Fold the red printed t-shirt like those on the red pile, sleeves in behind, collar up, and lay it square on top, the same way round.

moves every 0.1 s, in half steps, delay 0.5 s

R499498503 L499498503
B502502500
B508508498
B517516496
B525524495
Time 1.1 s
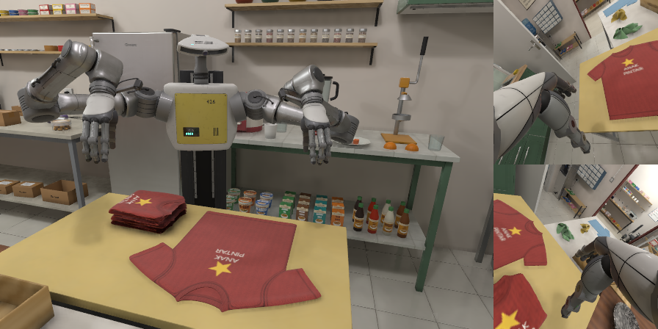C518 R413553441500600500512500401104t509490633i525612635m507613635r489613631e335532500 L550560466500600500488500599104t509510633i525388635m506387635r489387631e599556547

B532531494
B538536493
B543541492
B546544491
B548545491
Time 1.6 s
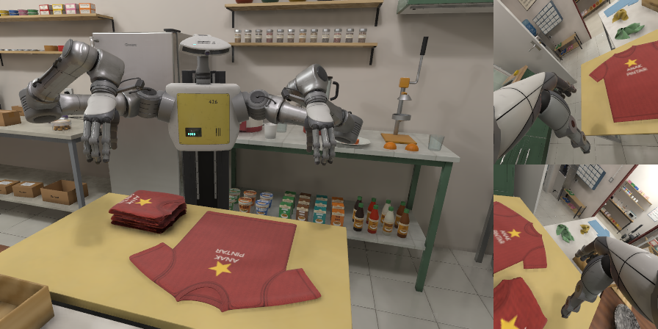C518 R416553438500600500511500401104t509490633i525612635m507613635r489613631e338532498 L554559461500600500489500599104t509510633i525388635m506387635r489387631e602556543

B548545491
B546544491
B543542491
B539537493
B533532494
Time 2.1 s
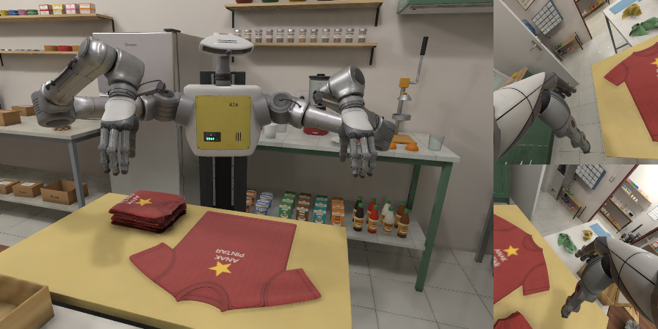C518 R435553419500600500508500400104t509490633i525612635m507613635r489613631e357532482 L574560438500600500492500600104t509510633i525388635m506387635r489387631e623556520

B526525495
B518517496
B510509498
hold
hold
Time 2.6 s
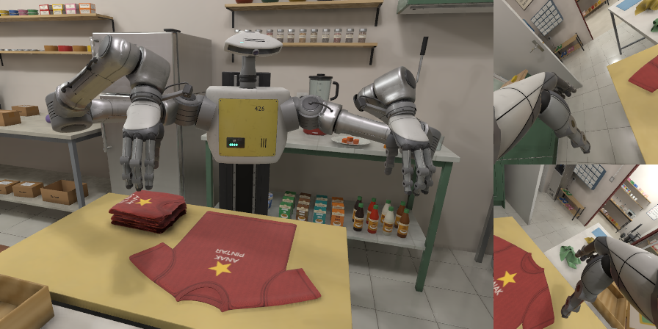C518 R455553398500600500505500400104t509490633i525612635m507613635r489613631e379531464 L594560413500600500495500600104t509510633i525388635m506387635r489387631e645556493

hold
hold
hold
hold
hold
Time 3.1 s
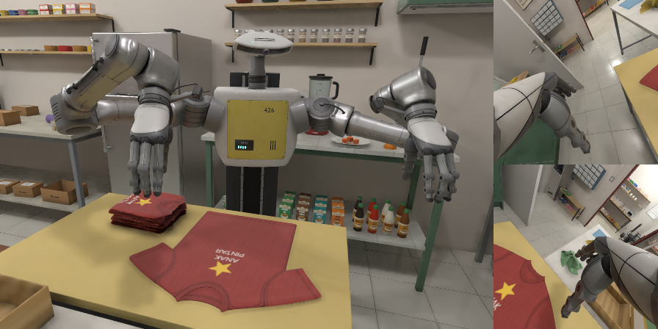C518 R459553393500600500504500400104t509490633i525612635m507613635r489613631e386531458 L598560406500600500496500600104t509510633i525388635m506387635r489387631e653555484

hold
hold
hold
Re502500499 Le497500499
R499500503 L499500503
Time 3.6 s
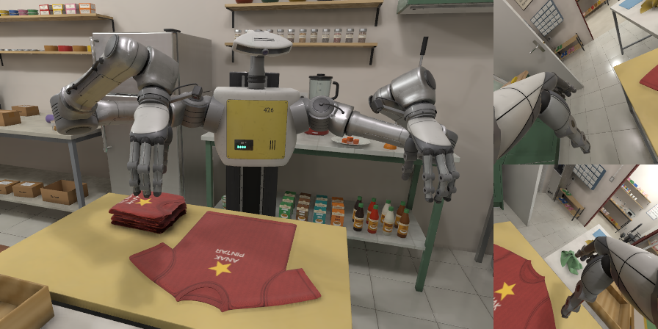C518 R459553393500600500504500400104t509490633i525612635m507613635r489613631e386532457 L598560406500600500496500600104t509510633i525388635m506387635r489387631e653556484

R499500503e500494500 L499500503e499494503
Re500492500 Le499492503
Re498488501 Le499490506
Re498488501 Le499492506
Re498488501 Le499490506
Re498488501 Le499490506
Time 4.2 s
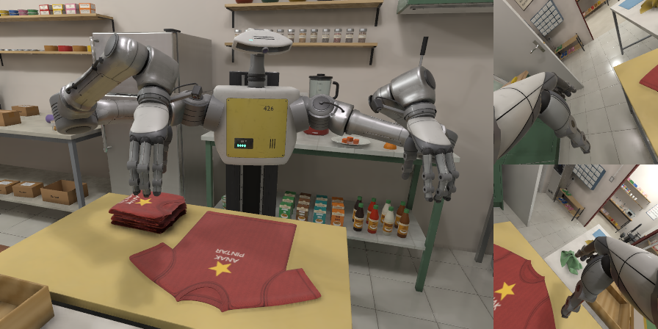C518 R459553393500600500504500400104t509490633i525612635m507613635r489613631e386531457 L598560406500600500496500600104t509510633i525388635m506387635r489387631e653555484

Re498486501 Le498488508
R499500503e498484501 L499500503e497486509
Re497480502 Le498484511
Re499480503 Le498484511
Re499482503 Le497484509
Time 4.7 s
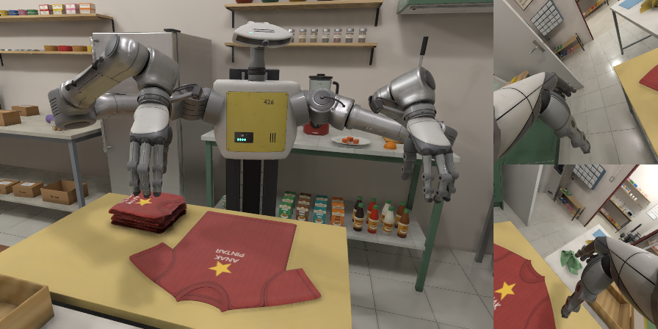C518 R459553393500600500504500400104t509490633i525612635m507613635r489613631e385528458 L598560406500600500496500600104t509510633i525388635m506387635r489387631e653553486

Re499482503 Le497484509
Re499482503 Le497484509
Re499482503 Le497484509
Re501482502 Le495484508
Re501484502 Le494484509
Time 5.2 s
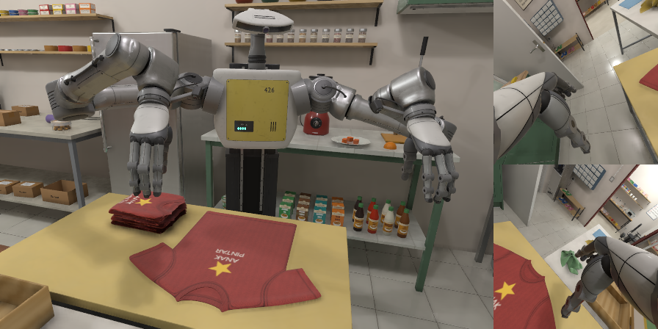C518 R459553393500600500504500400104t509490633i525612635m507613635r489613631e384522460 L598560406500600500496500600104t509510633i525388635m506387635r489387631e653548490

Re501482502 Le494484509
Re501482502 Le494484509
Re501482502 Le494484509
Re501482502 Le494482509
Re502482503 Le494482509
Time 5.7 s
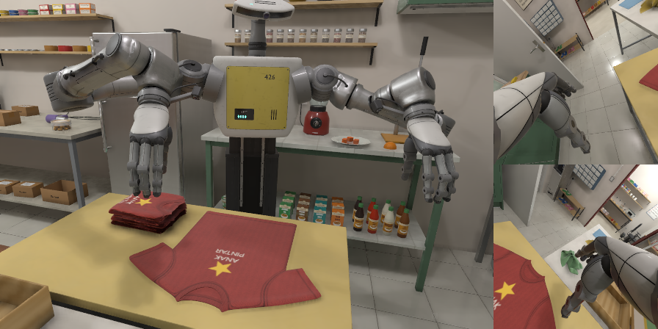C518 R459554393500600500504500400104t509490633i525612635m507613635r489613631e383517461 L598560406500600500496500600104t509510633i525388635m506387635r489387631e653543493

Re504482502 Le493482507
Re504482502 Le491484508
Re504482502 Le491482508
R501496502e504482502 L499498503e491480508
Re504484502 Le493482507
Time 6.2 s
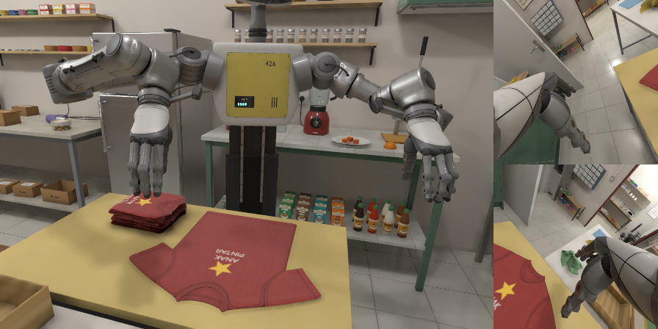C518 R459554393500600500504500400104t509490633i525612635m507613635r489613631e383511462 L598560406500600500496500600104t509510633i525388635m506387635r489387631e652538496

Re504486502 Le493484504
Re503488501 L499498503e493488504
Re503490501 Le494490502
R499496503e503494501 Le496492500
Re503498501
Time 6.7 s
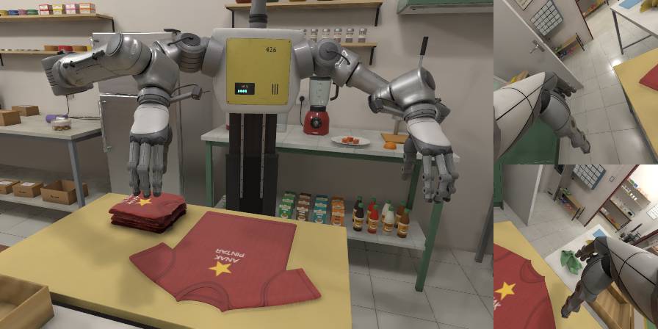C518 R459553393500600500504500400104t509490633i525612635m507613635r489613631e383506463 L598560406500600500496500600104t509510633i525388635m506387635r489387631e651533500

L499496503
hold
hold
hold
hold
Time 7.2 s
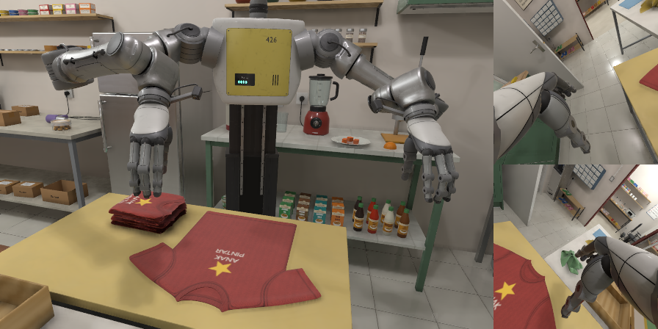C518 R459553393500600500504500400104t509490633i525612635m507613635r489613631e383503464 L598560406500600500496500600104t509510633i525388635m506387635r489387631e650529502

R503500505501500497500
R512504511505500492500e503500498
R524510523510500486500e503500498
R536514529513500480500e503504498
R547520539518502472500e504510500
R557518549525504465500e504512500
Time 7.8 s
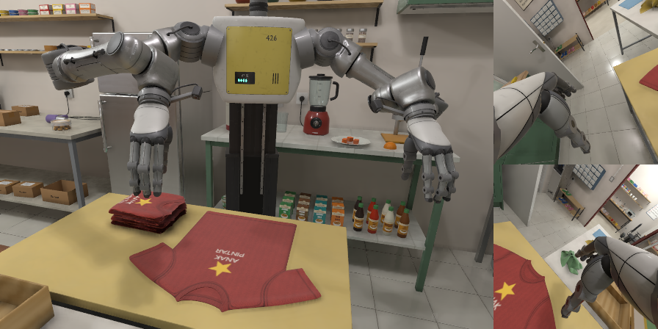C518 R460553393500600500504500400104t509490633i525612635m507613635r489613631e383502464 L598560406500600500496500600104t509510633i525388635m506387635r489387631e649529502

R566516555531506459500e506512498
R574510559535512454500e507520500
R579502561540516448500e506518501
R582492561547522444500e505522504
R581480555555528441500e505524504
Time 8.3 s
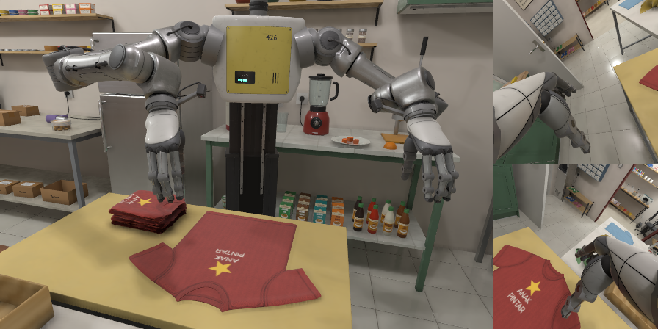C518 R470557400518598512504512401104t509490633i525612635m507613635r489613631e383503464 L598560406500600500496500600104t509510633i525388635m506387635r489387631e649529502

R576470544560534438500e506526506
R568464525564542437500e504526507
R557462504573550439500e505528508
R542466480579558442500e506532510
R524478456583566444500e506532510
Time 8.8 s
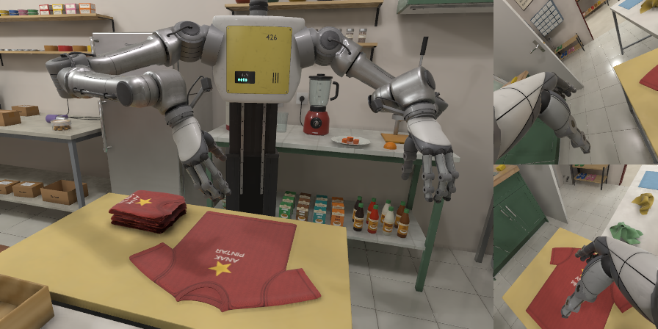C518 R493557417562569538503546411104t509490633i525612635m506613635r489613631e385507465 L598560406500600500496500600104t509510633i525388635m506387635r489387631e649529502

R506500435588570448500e508536512
R483528418591576453500e508534512
R464560411596582460500e508532512
R450588411596584464500e511534510
R448592412588582467500e519536504
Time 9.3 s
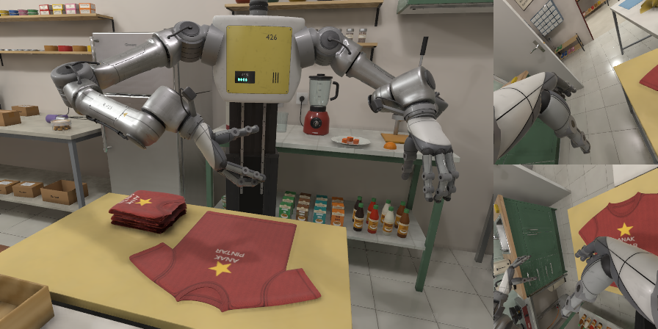C518 R510546417597500522510589455104t509490633i525612635m506613635r489613631e386513466 L598560406500600500496500600104t509510633i525388635m506387635r489387631e649528502

R464566407578580466500
R488528401568576466500e551536476
R508500402563570464500e565534465
R523496421563562464500e574530460
R532504446565554468500e574528464
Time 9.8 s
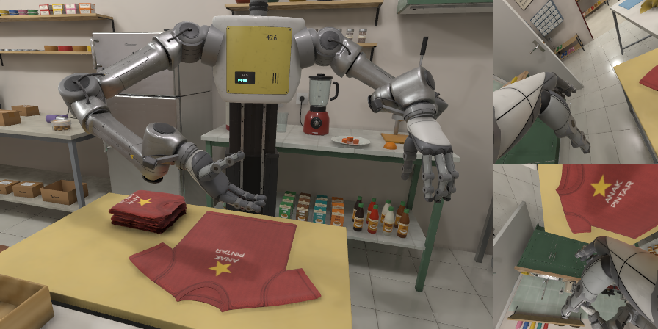C518 R502559391578479441539590520104t509490633i525612635m506613635r489613631e388521469 L598560406500600500496500600104t509510633i525388635m506387635r489387631e649529502

R538514473570546472500e574524467
R538526497575540473500e568514468
R531534515578536474500e555500467
R521538525578536476500e542488469
R507536529579538478500e530478469
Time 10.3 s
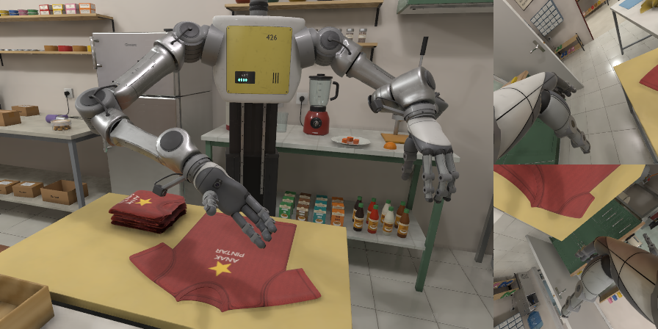C518 R500566365525513404580552528104t509490633i525612635m506613635r489613631e401530463 L598560406500600500496500600104t509510633i525388635m506387635r489387631e649529502

R494530528576542482500e520468468
R490522528571542485500e515466471
R490512528561538487500e513472475
R490506525553534490500e509474480
R492502522545528492500e508476483
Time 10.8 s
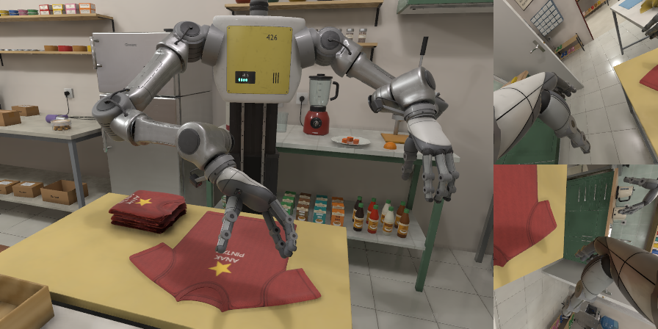C518 R507578367503571430598513518104t509490633i525612635m506613635r489613631e416533455 L598560406500600500496500600104t509510633i525388635m506387635r489387631e649529502

R495496518537524495500e511478484
R495496515527518497500e509484487
R498496511518512498500e506490491
hold
R498496504
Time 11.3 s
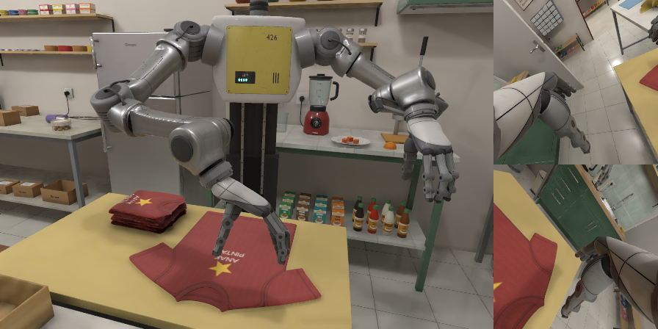C518 R505584376499598481599499484104t509490633i525612635m506613635r489613631e419526449 L598560406500600500496500600104t509510633i525388635m506387635r489387631e649529502

R499496503502500499500
R498498501
hold
Rt500502501i500497501m500497500r500497500 L493500504500502500500t500497501i500503501m500503500r500503500
R498502504t501506501i500494501m500494500r500494500 L483502514500508500500t501494501i500506501m500506500r500506500
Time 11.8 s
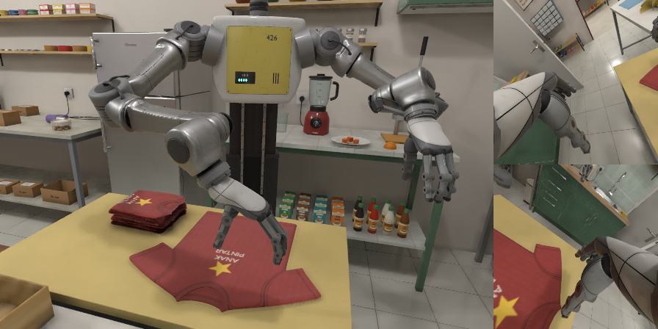C518 R505584379500600500596500473104t509490633i525612635m506613635r489613631e419522447 L598560406500600500496500600104t509510633i525388635m506387635r489387631e649529502

R498504504t501509500i500491500m500491500r500491500 L469504522500514500500t501491500i500509500m500509500r500509500
R498506504t502510500i500490499m500490500r500490500 L464504525500518500500t502490500i500510500m500510500r500510500
R499506503t502510500i500491499m500489500r500489500 L461506528500522500500t502491499i500509499m500511500r500511500
R499506503t502510500i500491500m500489500r500489500 L460508530500522500500t502491500i500510500m500511500r500511500
R499506503t502511500i500490500m500489500r500489500 L457510533500524500500t502490500i500510500m500511500r500511500
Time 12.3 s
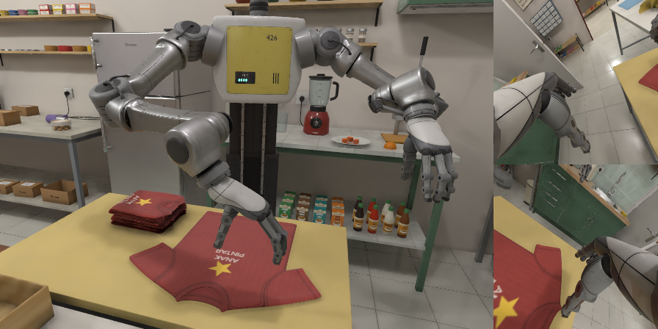C518 R505584379500600501596500473103t509491633i525611635m506611635r489611631e420522447 L598560407500600500498500600104t509509634i525389635m506389635r489388631e649529502

R499508503t501504500i500494500m500495500r500495500 L454510532500526500500t501494500i500505500m500505500r500505500
R499508503t501504500i500495500m500495500r500495500 L452512533501526502500t501496500i500505500m500505500r500505500
R497508502t500502500i500498500m500499500 L452514536501528502500i500501500m500501500
R497508502t501512500i500493500m500496500 L452514536500528500500t500489500i500507500m500504500
R499510503t500501500i500499500m500498500 L451514534500530500500t500498500i500502500m500501500
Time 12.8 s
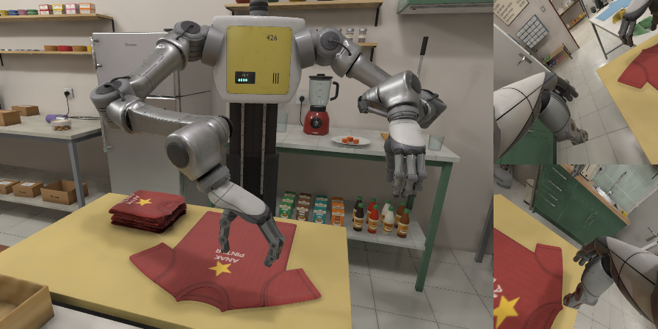C518 R505586380500600501596500472071t511507634i525595635m506595635r489595631e420523447 L588562414500600500516500599072t511493634i525405635m506405635r489405631e650530504

R499510503t500499500m500499500 L450516537501532502500t500494500i500504500m500503500
R499510503t499496500 L450518537501532502500t499504500i500498500m501500500
R499510503 L450520537500532500500m501500500
R498510504 L452520536500532500500m500499500
R497510502 L453520535501534502500t500501500
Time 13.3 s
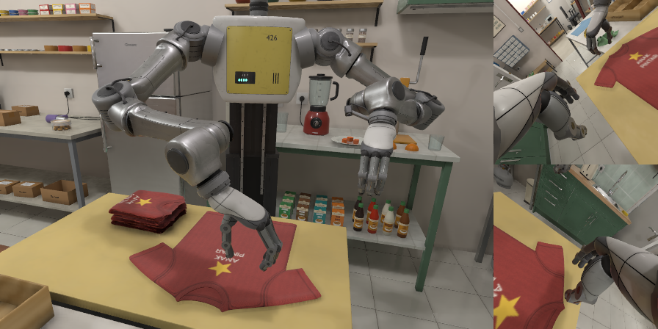C518 R505588380500600501596500473054t513517634i525586635m506588635r489588631e421525447 L575566423501600500541500591055t513484634i525413636m506412635r489411631e649531506

R498512501 L453522535501536502500
R499512503 L453524535501534502500
R500512504 L455524534500534500500
R499512503 L457524533500536500500
R499512503 L458526531501536502500
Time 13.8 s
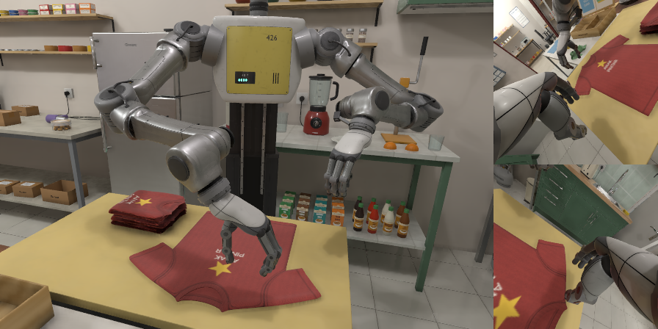C518 R505592380500600501596500473058t513514634i525588635m506588635r489588631e422526448 L562572432501600500567500575057t513486634i525412636m507412635r489412631e648533505

R499510503 L459526529501534502500
R499510503 L462526529500534500500
R497512502 L463524528500534500500
R498512504 L467524526501534502500
R499510503 L469526525501534502500
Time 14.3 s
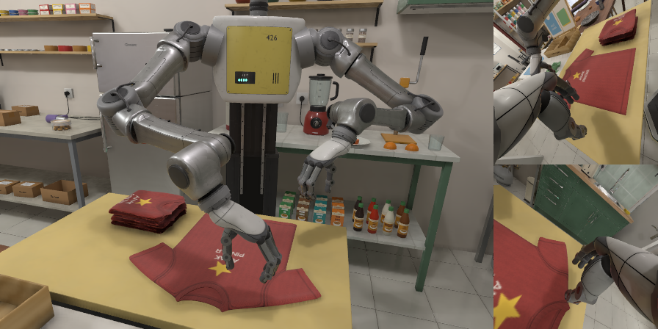C518 R505596380500600501596500473058t513514634i525588635m506588635r489588631e423528449 L551579441501600500588499548058t513486634i525412636m507412635r489412631e646534501

R501510502 L470526524500534500500
R499510503 L472526523500530500500
R499510503 L475526521500524500500
R499510503 L476524518500520500500
R500510504 L479526519500516500500
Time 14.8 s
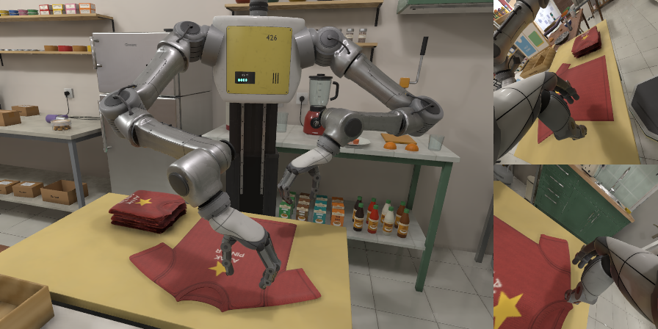C518 R505599380500600501596500473058t513514634i525588635m506588635r489588631e424529449 L541586448500600500598500518058t513486634i525412636m507412635r489412631e642534494

R498508504 L480526517500514500500
R498508504 L481526515500514500500
R499508503 L483526514500514500500
R499508503 L484524513500512500500
R499506503 L487524513500512500500
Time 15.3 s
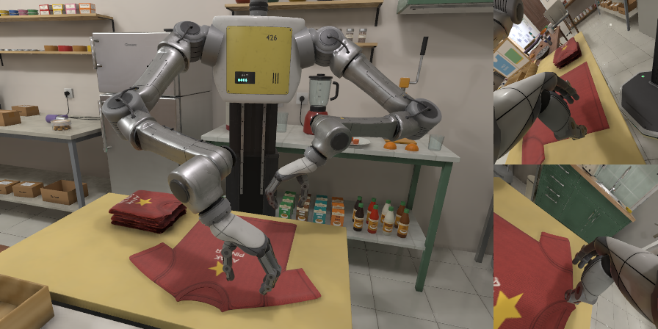C518 R505603380500600501596500473058t513514634i525588635m506588635r489588631e426531450 L534594453500600500600500493058t513486634i525412636m507412635r489412631e637536488

R499506503 L489522512500512500500
R501504502 L490520511500510500500
R501504502 L491518508500508500500
R499502503 L494514506500506500500
hold
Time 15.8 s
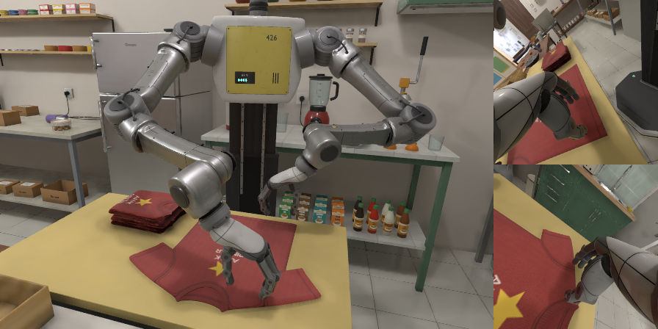C518 R505605380500600501596500473058t513514634i525588635m506588635r489588631e427532450 L530602456501600500598499481058t513486634i525412636m507412635r489412631e632539485

R499498503 L498500504500502500500
hold
hold
hold
hold
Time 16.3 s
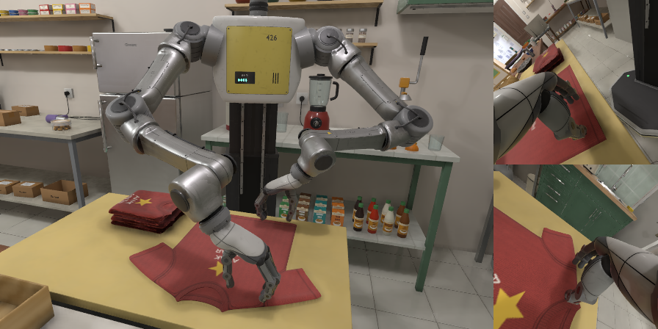C518 R505607380500600501596500473058t513514634i525588635m506588635r489588631e427533450 L528607458500600500596500473058t513486634i525412636m507412635r489412631e629541484

R499496503
L499498503
hold
L499498503
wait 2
R498500504 L499502503
R498504504 L498506504
R498508504 L496508505
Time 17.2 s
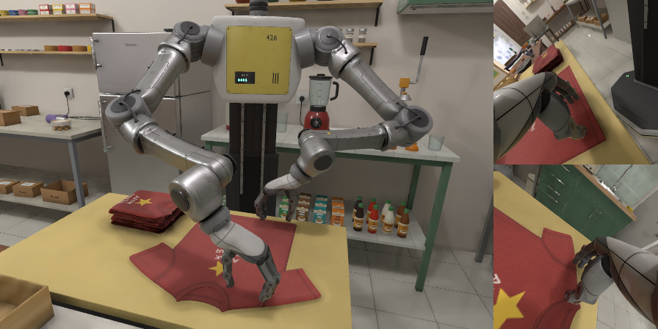C518 R505607380500600501596500473058t513514634i525588635m506588635r489588631e427533450 L527607459500600500596500472058t513486634i525412636m507412635r489412631e629541483

R499510506 L498510504
R497510507 L498512504
R496510505 L498514504
R495510503 L498512504
R498508504 L497508502
R498504504 L497504502
hold
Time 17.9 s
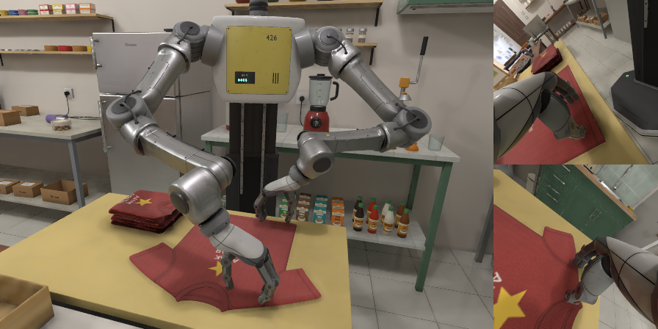C518 R505609381500600501596500473058t513514634i525588635m506588635r489588631e428534451 L527608459500600500596500472058t513486634i525412636m507412635r489412631e628542484

hold
hold
R499500503 L501500502
R499502503 L501502502
R499504503 L499504503
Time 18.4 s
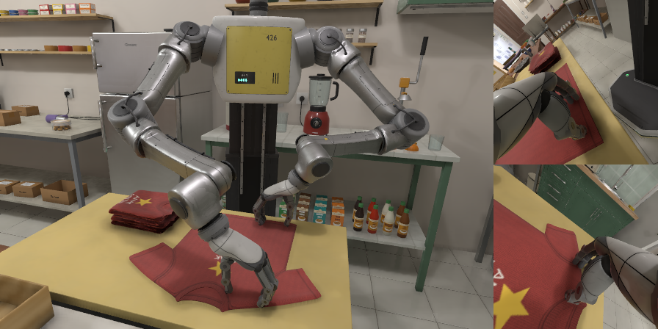C518 R504611381500600501596500473058t513514634i525588635m506588635r489588631e428535451 L526611459500600500596500472058t513486634i525412636m507412635r489412631e627543484

R501504502 L498504501
hold
hold
Rt500502500i500498500m500499500r500498500 Lt500498500i500502500m500502500r500502500
Rt501505500i500495500m500495500r500495500 Lt501495500i500505500m500505500r500505500
hold
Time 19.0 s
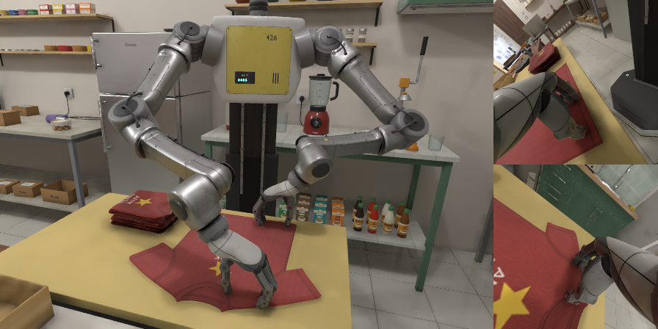C518 R504612381500600501596500473058t513514634i525588635m506588635r489588631e428535452 L526612459500600500596500472057t513486634i525413635m506412635r489412631e627543485

Rt501505500i500495500m500495500r500495500 Lt501495500i500505500m500505500r500505500
Rt501504500i500495500m500495500r500495500 Lt501496500i500505500m500505500r500505500
Rt501504500r500495500 Li500505500m500505500r500505500
Rt501504500i500495500m500496500r500495500 Lt501496500i500505500m500505500r500505500
Rt501504500i500495500m500496500r500495500 Li500505500m500505500r500505500
Rt501505500m500496500r500495500 Lt501496500i500505500m500505500r500505500
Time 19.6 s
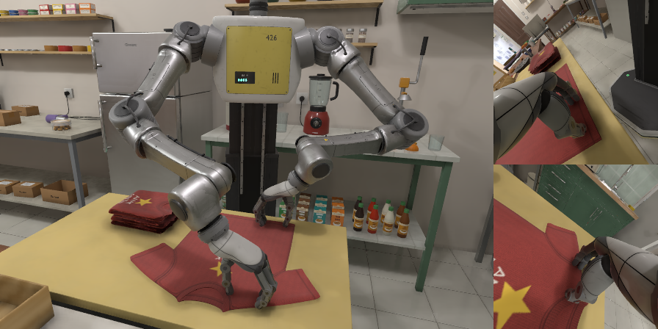C518 R504612381500600500596500473051t513517634i525584635m506583635r489584631e429535452 L526612459500600500596500472050t513482634i525416635m507416635r489416631e627543485

Ri500495500m500496500r500495500 Lt501496500i500505500m500505500r500505500
Rt501505500i500495500m500496500r500495500 Li500505500m500505500r500505500
Rt501505500m500496500r500495500 Lt501496500i500505500m500505500r500505500
Rt501505500i500495500m500496500r500495500 Lt501496500i500505500m500505500r500505500
Rt501505500i500495500m500496500r500495500 Lt501496500i500505500m500505500r500505500
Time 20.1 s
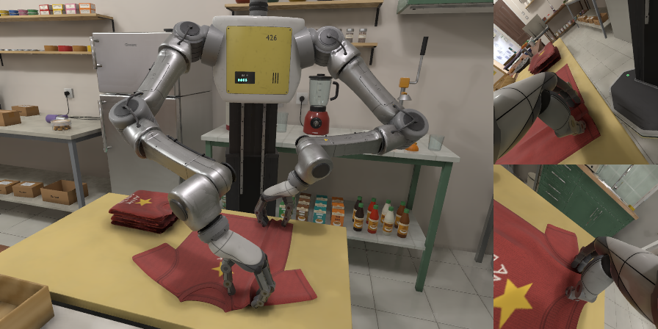C518 R504612381500600500596500473040t514521634i525577635m506577635r489576631e429535451 L526612459500600500596500472038t514477634i525423635m507423635r489424631e627543485

Rt501505500i500495500m500496500r500495500 Lt501496500i500505500m500505500r500505500
Rt501505500i500495500m500496500r500495500 Lt501496500i500505500m500505500r500505500
Rt501506500i500495500m500496500r500495500 Lt501496500i500505500m500505500r500505500
Rt501506500i500495500m500496500r500495500 Lt501496500i500505500m500505500r500505500
Rt501506500i500494500m500496500r500495500 Lt501495500i500505500m500505500r500505500
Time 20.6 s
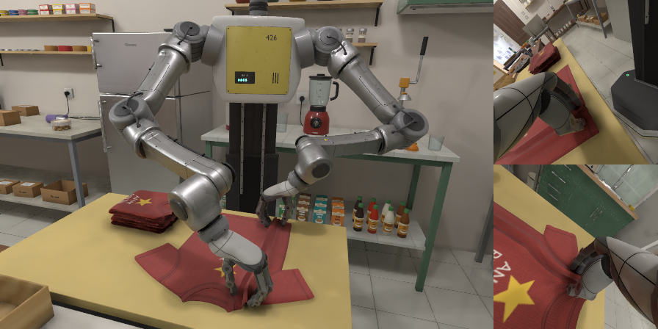C518 R504612381500600500596500473029t514526634i525571635m506571635r489568631e429535451 L526612459500600500596500472026t515472634i525430635m507430635r489432631e627543485

Rt501506500i500494500m500496501r500495500 Lt501495500i500505500m500505500r500505500
Rt501506500i500494500m500496501r500495500 Lt501495500i500505500m500505500r500505500
Rt501506500i500494500m500495500r500494500 Lt501495500i500506500m500505500r500505500
Rt501507499i500493499m500494499r500495500 Lt501494500i500506500m500506500r500506500
Rt501507499i500492498m500494499 Lt501493500i500506499m500506500
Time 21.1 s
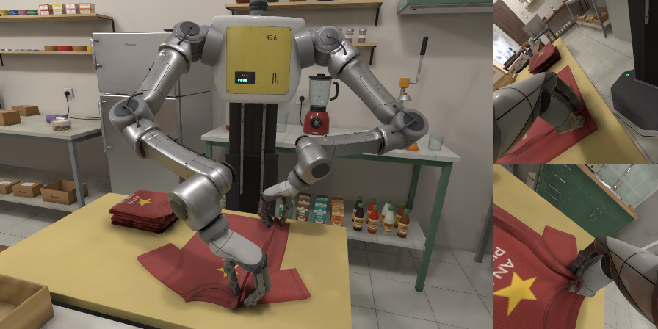C518 R504612381500600500596500473016t516532635i525564636m506565635r489560631e429535451 L526612459500600500596500472014t516467634i525437636m507438635r489439631e627543485

Rt501503499m500494499 Lt501492499i500505498m500506499
Ri499498499m500494499 Lt501489497i499506498m499504498
Rt501505499i498498499m500499499 Lt503476492i496513495m499509496
Rt502517495i497492497m500496498 Lt505464485i494518492m499512494
Rt503529489i496485494m499493496 Lt505462483i494520491m499513494
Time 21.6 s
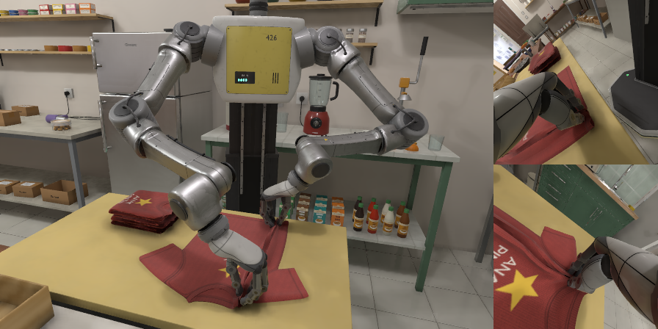C518 R504612381500600500596500473004t516537635i526557636m506558636r489553632e429535451 L526612459500600500596500472004t516464635i525444636m507443636r489447632e627543484

Rt505536484i495480491m499490495 Lt505463483
Rt504536484 Lt505463483
Rt504535484 Lt505463483
Rt504535484i495480491 Lt505463483
Rt504536484 Lt505463483
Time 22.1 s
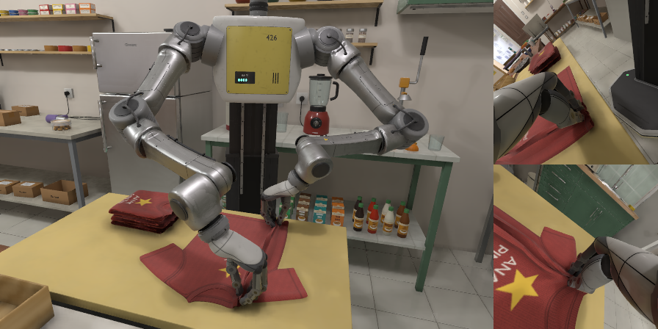C518 R504612381500600500596500473002t516538635i525556636m507556636r489552632e429535451 L526612459500600500596500472000t516462635i526447635m507445637r489449632e627543484

Rt504536484 Lt505463483
Rt505536483m499489494 Lt505463483
Rt505536483i495479490 Lt505463483
Rt505536483 Lt505463483
Rt505536483 Lt505463483
Rt505536483 Lt505463483
Rt505536484i494480491 Lt505463483
R498502504t505536484 Lt505463483
R498496504t505536484 L499496503t505463483
R495488503t505536483m499488494 L498488504t505463483
R495478503t505536483 L495480503t505463483
R493472504t505536483 L493472504t505463483
R493468504t505536483 L494468506t505463483
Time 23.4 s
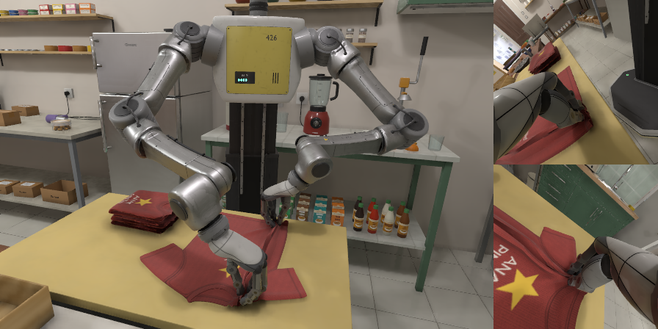C518 R504612381500600500596500473001t517539635i526555636m506557636r489553632e429535451 L526612459500600500596500472000t516462635i526447635m506446636r489449632e627543484

R493468504t505536483 L493470504t505463483
R494468502t505536483e488482493 L493470504t505463483
R495472503t505536483e488482493 L495472503t505463483
R495476503t505536483 L495476503t505463483m500511493
R495478503t505536483 L495480503t505463483
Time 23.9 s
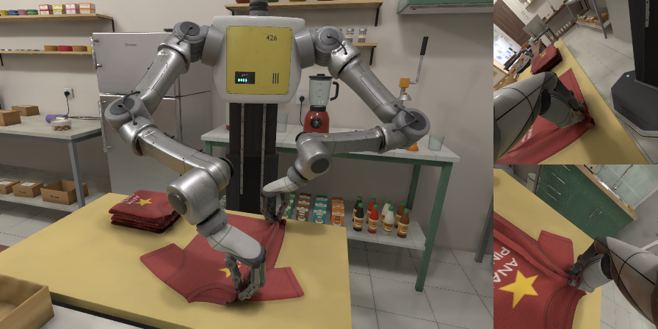C518 R503608381500600501596500473000t517539635i525555636m505556636r489553632e426534452 L526608459500600500596500473000t516461635i526447635m506447636r489449632e628542484

Rt505536483 Lt505463483
Rt505536483 L499496503t505463483m497512494
Rt505536483 Lt505463483
Rt505536483 Lt505463483
Rt505536483 Lt505463483
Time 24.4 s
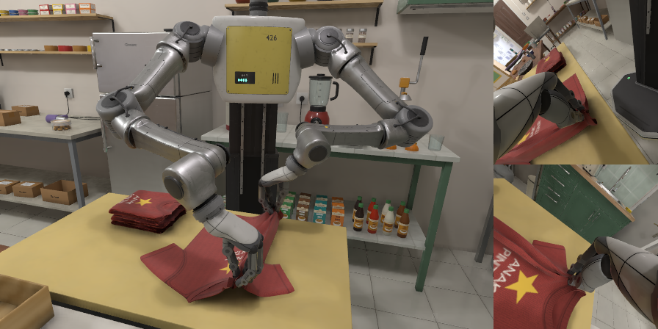C518 R502601382500600500596500472000t517539635i525555636m505556636r489552632e421530451 L524601460500600500596499473000t516461635i526447635m507447636r489449632e628540482

Rt505536483 L499498503t505463483
Rt505536483 Lt505463483
Rt505536483 Lt505463483
Rt505536483 Lt505463483
R499496503t505536483 Lt505463483
R497490502t505536483 L498492504t505463483
R492482503t505536483 L493484504t505463483
R491476504t505536483 L489478505t505463483
R489474505t505536483 L487474506t505463483
R485470507t505536483 L485470507t505463483
